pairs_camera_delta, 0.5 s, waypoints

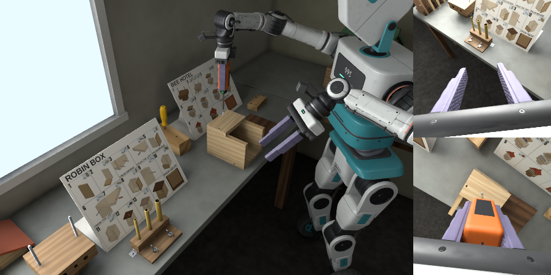R 69 -215 1342, 2 79 61, 23 -60 77, 42. L 181 34 989, -69 62 37, -13 -60 79, 59. Base. Camera 985, -1 -79 -61

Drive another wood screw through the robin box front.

R: position x=+0 y=-2 z=+1 rotation rx=+0.0 ry=+0.4 rz=+0.3 grip=-10 | L: position x=+0 y=-1 z=+1 rotation rx=-0.1 ry=+0.0 rz=-0.1 | base forward=+0 left=+0 turn_left=+6.3
